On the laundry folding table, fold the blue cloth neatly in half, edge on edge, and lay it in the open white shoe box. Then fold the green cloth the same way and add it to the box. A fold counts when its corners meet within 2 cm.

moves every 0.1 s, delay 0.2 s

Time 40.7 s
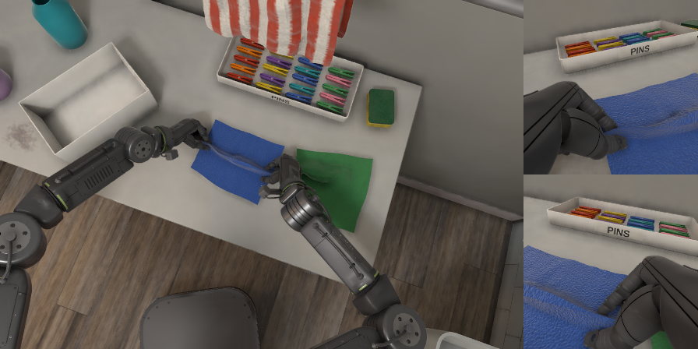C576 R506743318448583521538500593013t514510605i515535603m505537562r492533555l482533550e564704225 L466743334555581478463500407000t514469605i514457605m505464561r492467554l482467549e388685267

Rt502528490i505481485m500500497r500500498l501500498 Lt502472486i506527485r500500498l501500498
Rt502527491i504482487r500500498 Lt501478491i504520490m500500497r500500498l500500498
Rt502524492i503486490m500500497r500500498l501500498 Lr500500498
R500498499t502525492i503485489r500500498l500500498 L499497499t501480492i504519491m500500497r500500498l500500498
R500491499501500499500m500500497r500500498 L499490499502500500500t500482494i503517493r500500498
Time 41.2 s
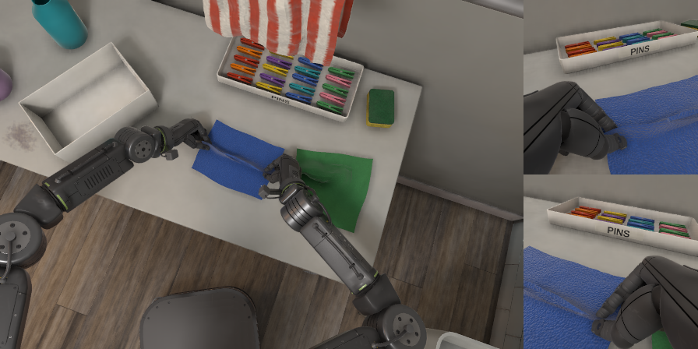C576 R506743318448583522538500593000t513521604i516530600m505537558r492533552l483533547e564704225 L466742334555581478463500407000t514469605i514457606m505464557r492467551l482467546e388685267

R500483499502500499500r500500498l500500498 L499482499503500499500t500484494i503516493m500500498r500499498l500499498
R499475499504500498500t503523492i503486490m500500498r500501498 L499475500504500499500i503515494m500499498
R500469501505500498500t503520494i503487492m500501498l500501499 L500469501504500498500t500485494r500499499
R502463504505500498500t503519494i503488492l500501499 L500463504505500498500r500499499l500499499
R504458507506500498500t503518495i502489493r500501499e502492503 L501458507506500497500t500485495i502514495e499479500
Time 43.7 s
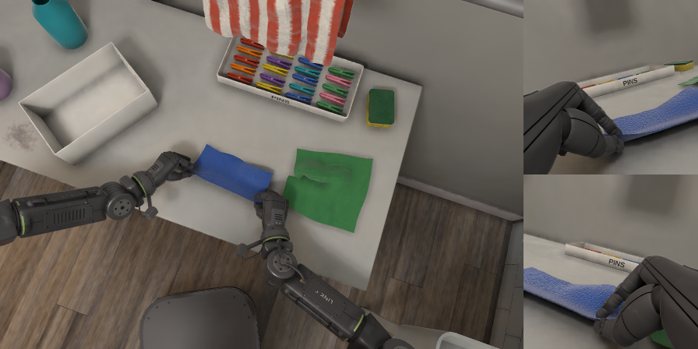C576 R499740300462574555534456583000t511522604i516531601m505538553r491536547l482535543e564709207 L459739316568573511467543416000t510469605i514458605m505463553r491464547l482465543e369674264

hold
L498500500
L499500502t505481493i503516493m500500501r500501501l500501501
L499500503t504494497i501502498m500501505r500500503l500500502
L499500504t503505499i499489500m500500505r500502506l501502506
L499500504t503508499i498486500m500501507r500501504l500501503
L501500503501501500500t501509500i498486500m500500505l500501502
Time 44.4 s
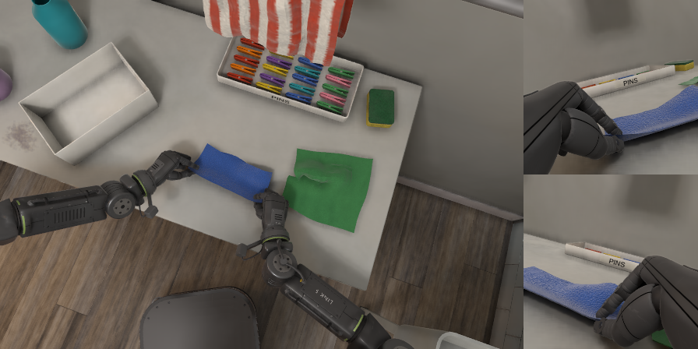C576 R499740300462574555534456583000t511522604i516531601m505538553r491536547l482535543e564710207 L459740317568573511467543416000t511470605i514457605m505463555r491464549l481465544e369675264

L503500504505505501500t500506500i499492500m500500504r500500502l500500501
L505500505509510503500t500502500i500498500e499516499
L506500506512514505500m500500501e496523497
L506500506514515506500r500500502l500500501
L505500507515515507500
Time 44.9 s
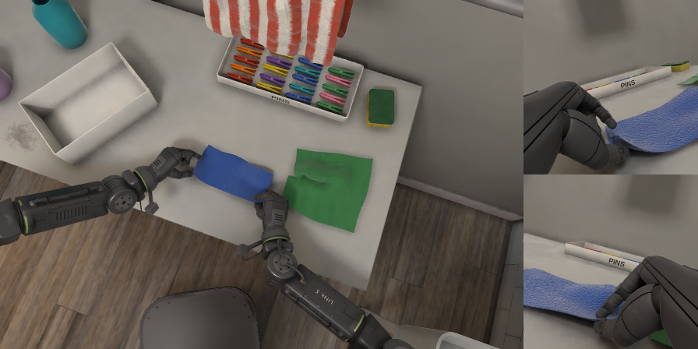C576 R499740300462574555534456583000t511522604i516531601m505538553r491536547l482535543e564709207 L460740319567573511461547421011t513478604i513443605m505463562r491465554l482467548e369678264

L504500506514514507500l500500501
L503500504510510505500r500501501
Ll501500501
hold
hold
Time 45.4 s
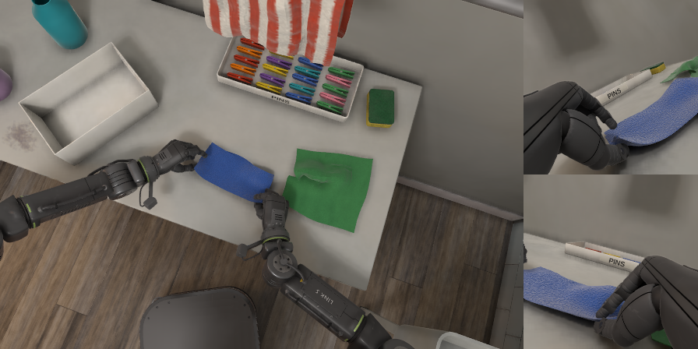C576 R499740300462574555534456583000t511522604i516531601m505538553r491536547l482535543e564709207 L462740322563577512444556439011t513478604i513444605m505463562r491466556l481467549e370683264

Ll500501500
hold
L501499498e500504500
L504500497e501507500
L506500496e501511500
L508499496e502512500
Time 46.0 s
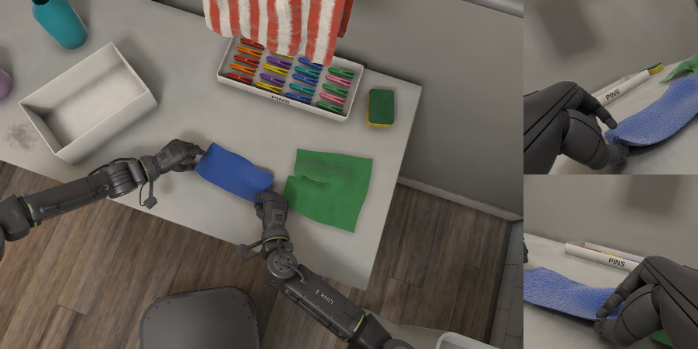C576 R499740300462574555534456583000t511522604i516531601m505538553r491536547l482535543e564709207 L463740322563577512443556440011t513477604i513444605m505463562r491467556l482467550e371682265

L507500496e501511499
Le502507500
hold
hold
hold
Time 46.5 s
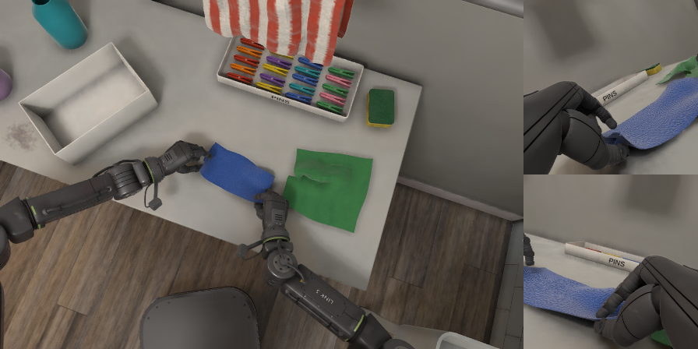C576 R499740300462574555534456583000t511522604i516531601m505538553r491536547l482535543e564709207 L465740321563577512443556440011t513477604i513444605m505463562r491467556l482468550e371686264

Le497506498
Le495515496
Le493521494
Le494521494
Le496518495
Le497513496
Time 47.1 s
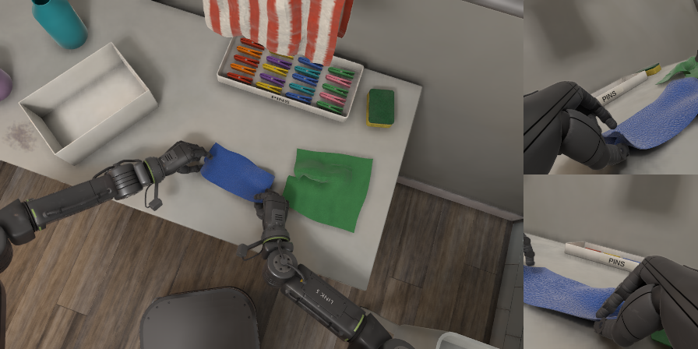C576 R499740300462574555534456583000t511522604i516531601m505538553r491536547l482535543e564709207 L466740321563577512443556440011t513477604i513444605m505463562r491467556l482468550e369690263

Le498512496
hold
Le499509497
hold
L497500499t500504500i500496500e498507497
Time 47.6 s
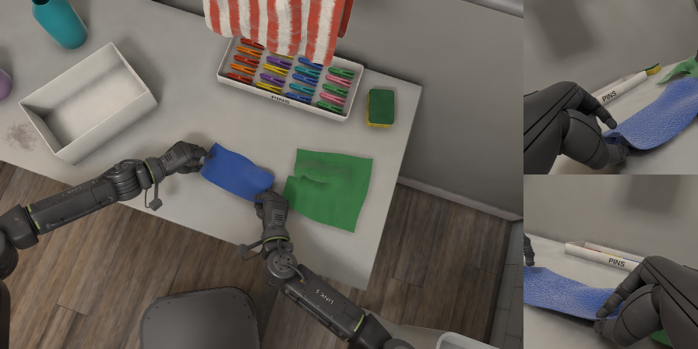C576 R499740300462574555534456583000t511522604i516531601m505538553r491536547l482535543e564709207 L466740321563577512443556440011t513477604i513444605m505463562r491467556l482468550e368696261

L491499499t500505500e493503496
L484498497t500506500e488502495
L478498494
L475497491t499505500
L476493488500499500500
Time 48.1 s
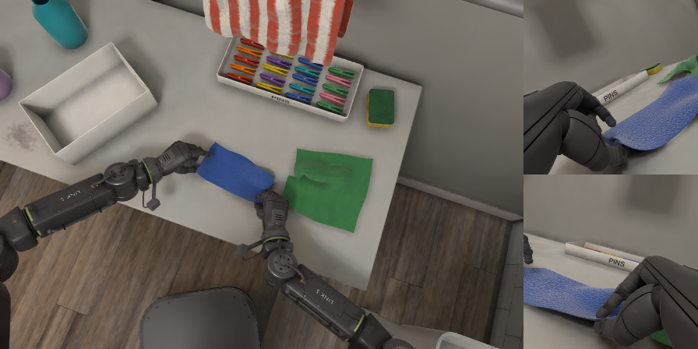C576 R499740300462574555534456583000t511522604i516531601m505538553r491536547l482535543e564709207 L464740321563577512443556440015t513479604i513440605m505463562r491467556l482468550e366698260

L479487488499496500500t499504501
L485476489497491500500t500501500
L490466492495485499500t500498500
L493457493493481499500
L494452494492479499500
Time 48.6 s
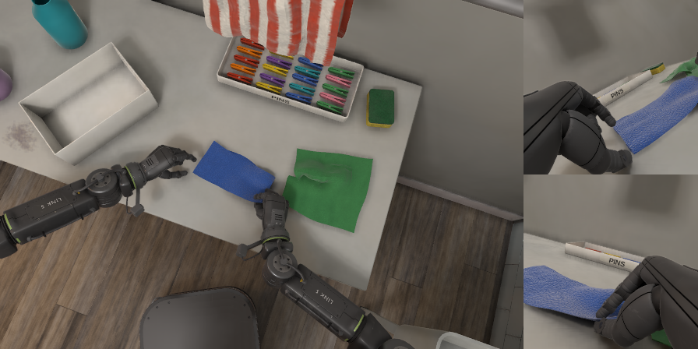C576 R499740300462574555534456583000t511522604i516531601m505538553r491536547l482535543e564709207 L455737318562577514445555437020t512485605i513440605m505463562r491467556l482468550e356695257

L494450494492477499500e495459503
L494450494492477500500
L491452496492477500500
L488455499492477500500
L483462503493477499500
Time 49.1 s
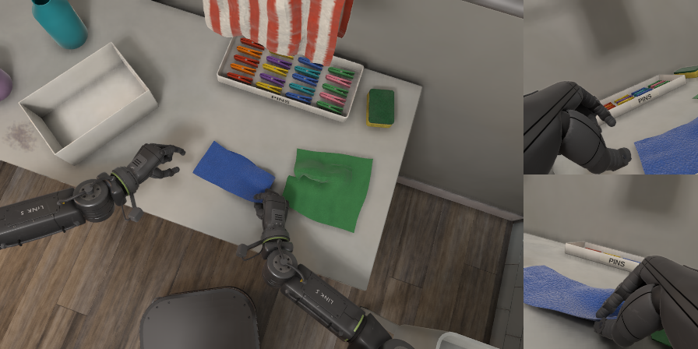C576 R499740300462574555534456583000t511522604i516531601m505538553r491536547l482535543e564709207 L453719316558578523467548419018t513482604i513440605m505463562r491467556l482468550e352681257

L479470507493477499500
L473480512493477500500
L468487517492477500500e499485498
L463493521492477500500e499488498
L460496523492476499500e499489498
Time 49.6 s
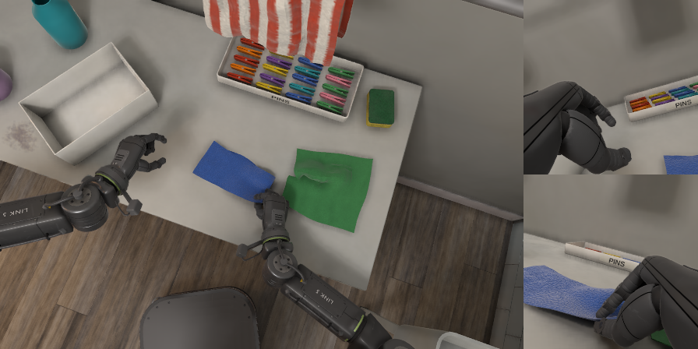C576 R499740300462574555534456583000t511522604i516531601m505538553r491536547l482535543e564709207 L446704318550581532495540408018t513482604i513440605m505463562r491467556l482468550e352670257

L458499524492476499500
L457500525492476500500
L456500526493476500500
L457500526493476500500e504492501
L457500526493476500500e508490503
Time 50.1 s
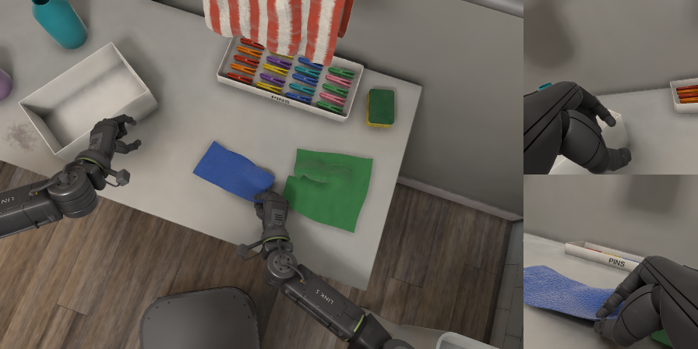C576 R499740300462574555534456583000t511522604i516531601m505538553r491536547l482535543e564709207 L430703328539584537525529408018t513482604i513440605m505463562r491467556l482468550e351666256

L458500525492477500500e508491503
L463499522493480500500e509494504
L471499517495484500500e508497504
L482499510497490500500
L490499504
